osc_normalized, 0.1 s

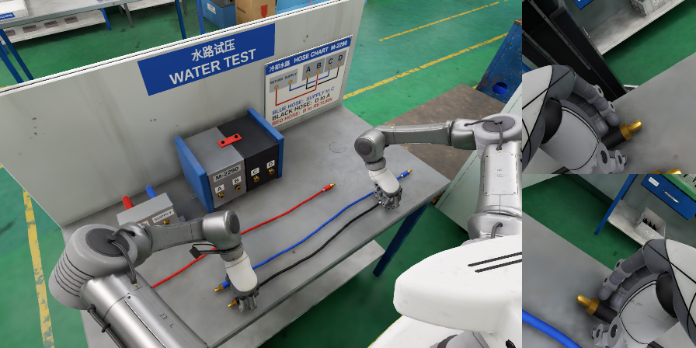R 441 -476 15, 0 -6 -100, -100 -2 0, 29, tips 15 28 134, 26 73 135, 7 73 134, -11 44 71. L 425 128 16, -1 7 -100, 100 3 0, 29, tips 15 -28 134, 26 -73 135, 7 -72 135, -11 -43 72. Base. Camera 126 238 876, 57 -36 -74, -54 -84 -1

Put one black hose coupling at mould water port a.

[0.000, 0.000, 0.000, 0.000, 0.000, 0.000, 0.59, 0.003, 0.010, 0.000, 0.000, -0.012, 0.000, 0.000, -0.009, 0.000, 0.000, 0.000, 0.000, 0.000, 0.000, 0.000, 0.000, 0.000, 0.000, 0.61, 0.003, -0.010, 0.000, 0.000, 0.009, 0.000, 0.001, 0.012, 0.000, 0.000, 0.000, 0.000, 0.000, 0.000, 0.000]
